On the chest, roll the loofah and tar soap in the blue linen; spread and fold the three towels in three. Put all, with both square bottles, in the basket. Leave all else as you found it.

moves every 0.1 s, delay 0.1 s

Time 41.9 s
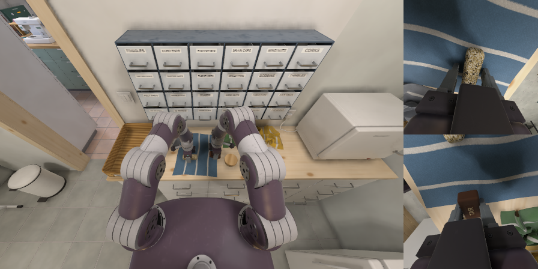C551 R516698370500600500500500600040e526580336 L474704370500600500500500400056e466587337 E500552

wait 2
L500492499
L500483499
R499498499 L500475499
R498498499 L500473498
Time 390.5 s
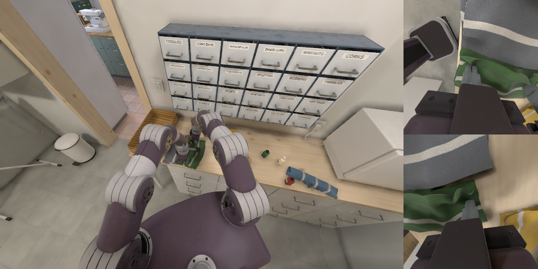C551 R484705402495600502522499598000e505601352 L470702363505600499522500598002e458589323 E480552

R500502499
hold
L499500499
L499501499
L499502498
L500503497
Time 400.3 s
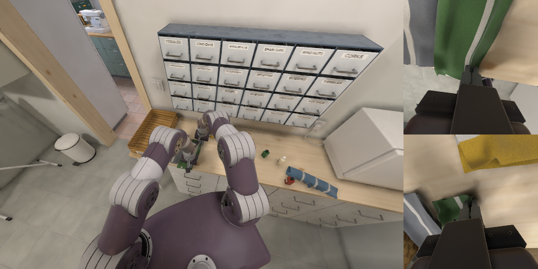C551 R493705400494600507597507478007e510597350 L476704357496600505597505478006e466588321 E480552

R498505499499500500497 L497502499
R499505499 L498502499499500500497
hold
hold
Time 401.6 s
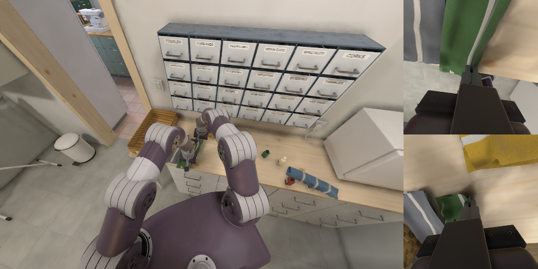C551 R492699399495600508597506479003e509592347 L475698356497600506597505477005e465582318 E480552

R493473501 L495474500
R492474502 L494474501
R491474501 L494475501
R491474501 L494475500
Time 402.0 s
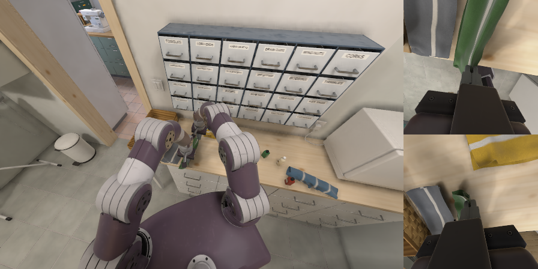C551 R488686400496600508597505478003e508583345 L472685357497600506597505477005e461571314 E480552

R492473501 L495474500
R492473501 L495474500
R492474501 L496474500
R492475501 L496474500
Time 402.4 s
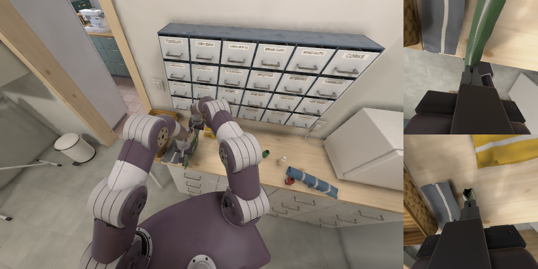C551 R485676401496600508597506478003e507578343 L470675357496600506597505477005e460565311 E480552

R494481500 L497481499
R496487500 L498488499
hold
R500498499
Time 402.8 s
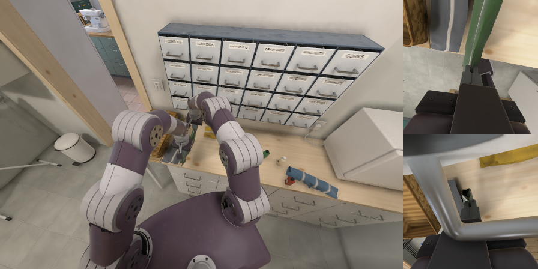C551 R483668402496600508597505478003e507574342 L469667357496600506597505477005e458560308 E480552

hold
L500499499501500500500
hold
hold
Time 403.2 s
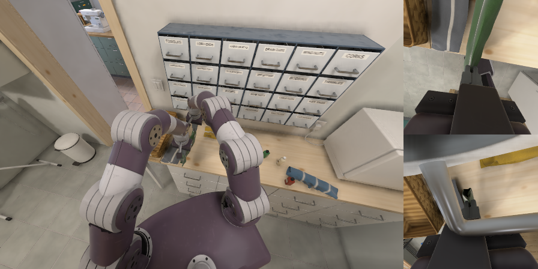C551 R483668402496600508597505478003e507574341 L469667357496600506597505477005e458560307 E480552

hold
hold
L499499499
hold
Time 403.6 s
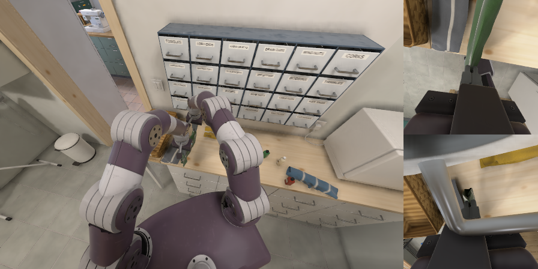C551 R483668402496600508597505478003e507574341 L469667357496600506597505477005e458560308 E480552

hold
R498494499 L499494499
R497488499 L498489499
R497486499 L498486499
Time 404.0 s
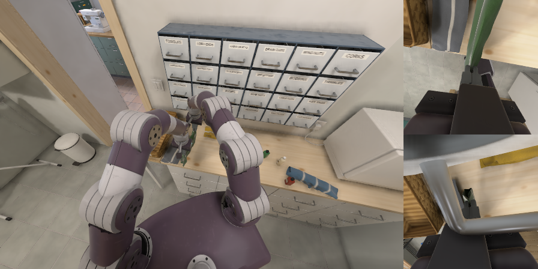C551 R482667402496600508597506478003e507574341 L469666358496600506597505477005e458559307 E480552

R497487499 L498487499
L499492499
R499497499
hold
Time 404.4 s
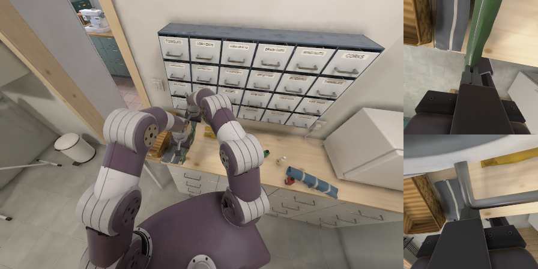C551 R481662402496600508597505478003e507572341 L468661358496600506597505477005e457557306 E480552

hold
hold
L499499498 B502502500
B506509500
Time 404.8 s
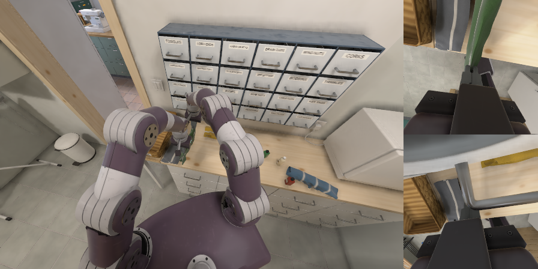C551 R481662402496600508597506478003e506572341 L468661358496600506597505477005e456557305 E480552

B511518500
B517527500
B522535500
B527542500
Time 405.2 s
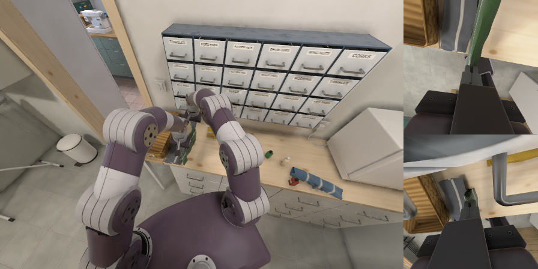C551 R480662402496600508597506478003e504572341 L467661358496600506597506478005e455557306 E480552

B531547501
B533551501
B535555500
B536555500
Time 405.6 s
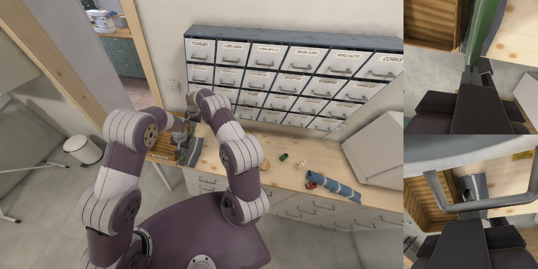C551 R481662402496600508597506478003e506572341 L468661358496600506597505477005e456557305 E480552

B536556500
B534553500
B533551500
B530546500
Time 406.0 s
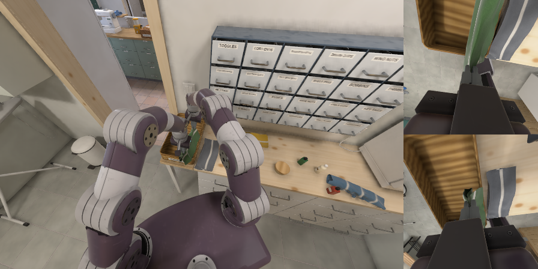C551 R481662402496600508597505478003e504572341 L469661358496600506597505477005e454557306 E480552

B526540500
B521533500
B516526500
B511517500
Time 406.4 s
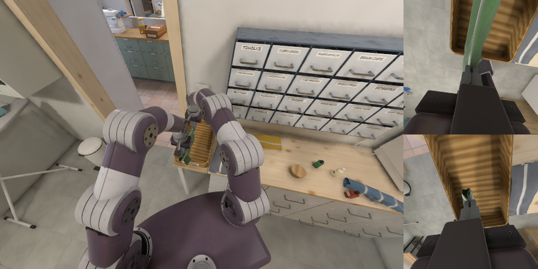C551 R482662402497600508597505478003e508571340 L469661357497600506597505477005e458557305 E480552

B505507500
hold
hold
hold
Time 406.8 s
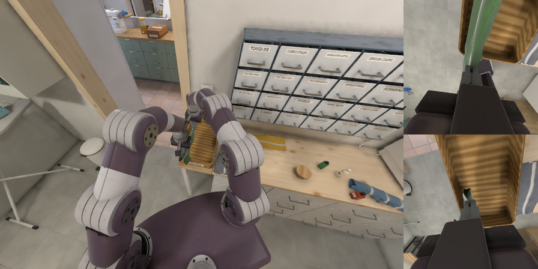C551 R482662402496600508597505478003e507571340 L469661357496600506597505477005e457557305 E480552

hold
hold
hold
hold
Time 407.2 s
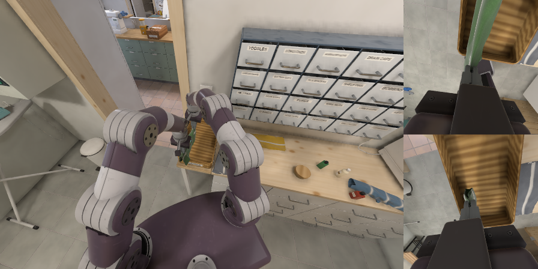C551 R481662402496600508597505478003e507572340 L468661358496600506597505477005e457557305 E480552

hold
hold
hold
hold
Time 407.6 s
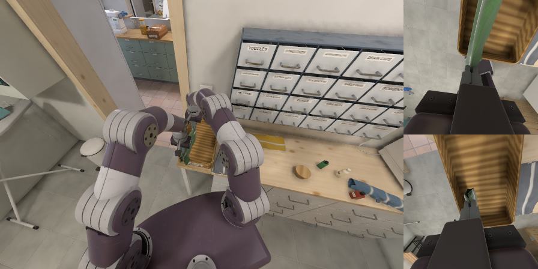C551 R481662402496600508597506478003e506572340 L468661358496600506597505477005e457557305 E480552

hold
hold
hold
hold
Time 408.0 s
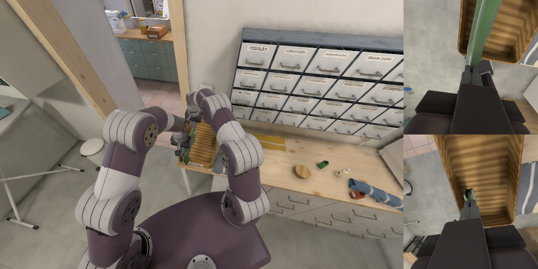C551 R481662402496600508597505478003e507572340 L468661358496600506597505477005e457557305 E480552

hold
hold
hold
hold
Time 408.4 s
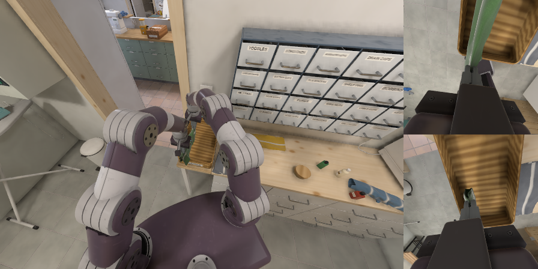C551 R481662402496600508597505478003e507572340 L468661358496600506597505477005e457557305 E480552

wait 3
R499493501500500501500 L500494501500500501500
R499488505501500503500e502494504 L500488505501500503500e500500500
R498484512502500505500 L499484511501500506500
R495484518502500508500 L498485516502500508500
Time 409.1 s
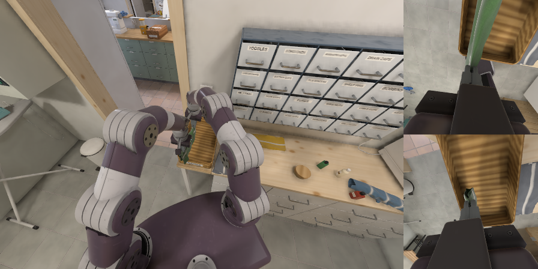C551 R481660403494599508597508478003e507570341 L468659359494600507597507477005e457556305 E480552

R492493523503500511500 L496494521503500511500
R491504524504500512500 L495504524503500513500
R492512520505500512500 L495513520503500512500
R493517515505501511500 L495518513503500511500
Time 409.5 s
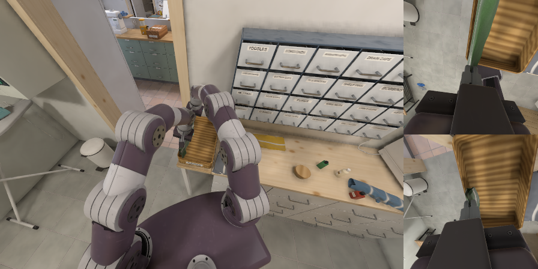C551 R477658414478597513595524479003e510575346 L466657369477597510594525478005e462564310 E480552

R494522507503501509500 L496523506503500509500
R496526502502500506500 L498526501503500506500
R498527500502500504500 L499528499502500504500
R500527499 L501528498
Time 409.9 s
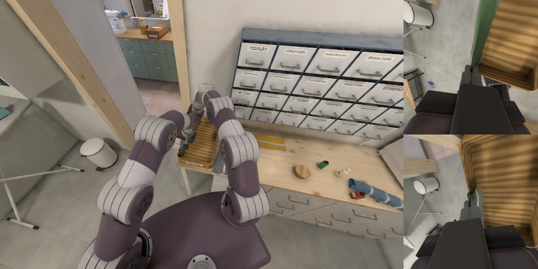C551 R476668417467593516591536479003e512583349 L465667372466593513591536480005e466573314 E480552

R503527497 L506527497
R505524497 L510524496
R505517497 L510517496
R504510497 L507510496
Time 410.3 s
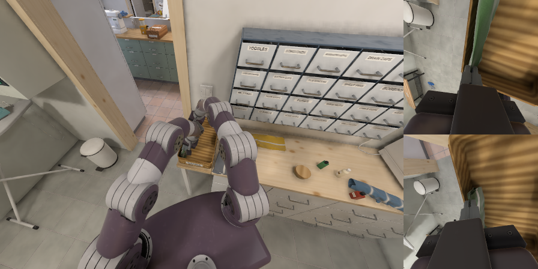C551 R477680417466593516591537479003e512589351 L469679372465593513591537480005e470580316 E480552

R502503498 L503504497
hold
hold
hold
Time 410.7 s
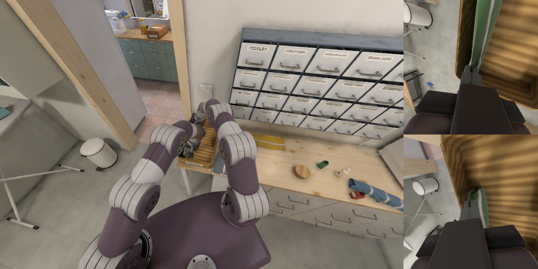C551 R478682417466593517591537479003e512589351 L470681371465593513591537480005e470581317 E480552

hold
hold
hold
R501502498 L502502498
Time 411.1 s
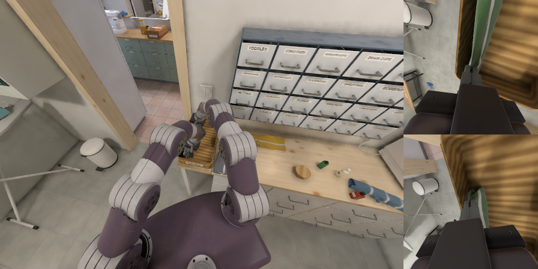C551 R478682417466593517591537479003e512589351 L470681371465593513591537480005e470581317 E480552

R503505498 L505505497
R507510497500500499500 L509510496500500499500
R510514496499500497500 L512514496499500497500
R510517496499500496500 L513517496499500496500
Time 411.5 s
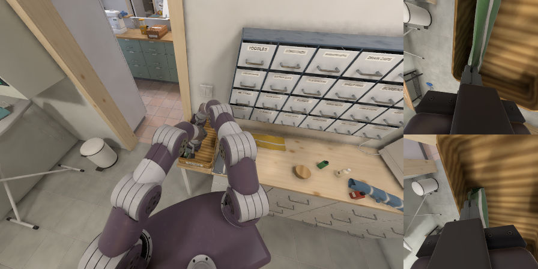C551 R480686416467593516591536479003e513592352 L473685371466593513591536480005e472585317 E480552

R510517497500500496500 L513517496500500496500
R511517496500500496500 L512517495500500496500
R511516496499500495500 L512517495499501495500
R511518495499500494500 L513518495499500494500
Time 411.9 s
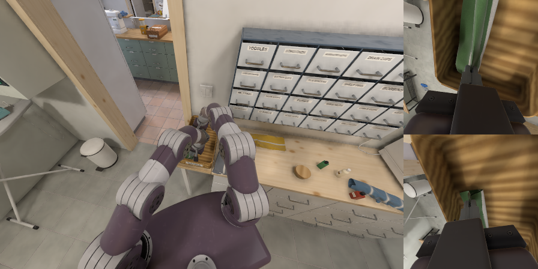C551 R485693415472595515593531479003e514595353 L478691370471595512593531479005e474589318 E480552

R510517496499500494500 L512517496499500493500
R507513497499500494500 L508513497499500494500
R504507498 L504508497499500496500
R502503498500500498500 L502503497
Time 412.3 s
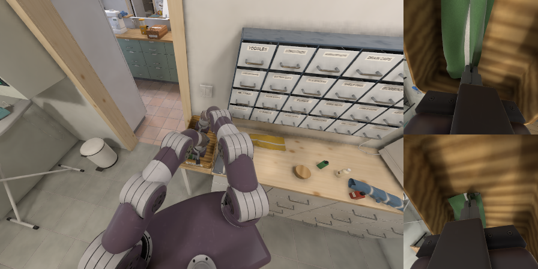C551 R489700414481597513595522479003e513600354 L484699368480597510595522479005e474594319 E480552

hold
hold
hold
R500500499500500499510 L500501498500500499510
R502501498500500498519 L502502498500500498517
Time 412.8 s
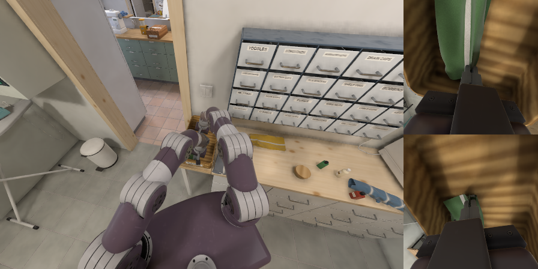C551 R490701414482597513595521479003e513600354 L484700368481598510595521478005e474595319 E480552

R504502497500500497500 L504502498499500497500
R507501497499500496500 L506501498499500496500
R510500497499501497500 L508500497
R511500496500500497500 L510500496500500497500
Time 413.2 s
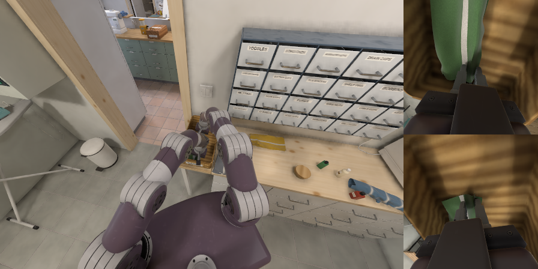C551 R492702414486598512596517479022e513601354 L486701368485598508596517478022e474595319 E480552

R509499496500500498500 L509500496
R506499497 L505499497
R503499498
R501499499500500499500 L500499499
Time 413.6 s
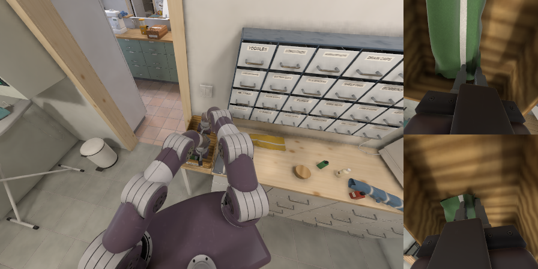C551 R496702413488599512596514478022e514600354 L490701367487599508596514478022e475595318 E480552

hold
hold
R500498498 L500498499500500499500
R501494498500500499500 L501494499499500498500
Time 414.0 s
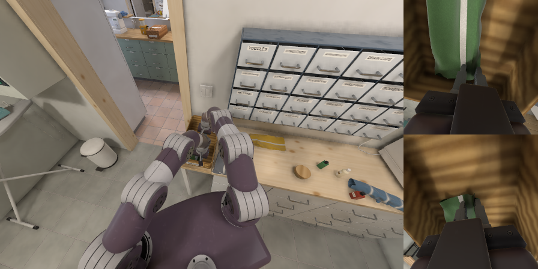C551 R496702413489599512597514478022e514600354 L490701367487599508597514478022e476595318 E480552

R502488498499500497500 L501488498499500497500
R503479497499500495500 L501479498499500496500
R503471496499500494505 L500472498499500494505
R502467495499500494500 L498468497499500494500
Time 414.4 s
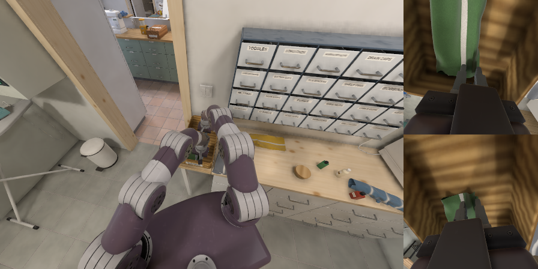C551 R497698412493599511597510478022e514596353 L490696366492599507597510478022e474591318 E480552

R501467494498500494500 L496467497499500494500
R500469492498500495500 L495469495499500496500
R499471489499500497500 L495472493499500497500
R500474483 L496475489
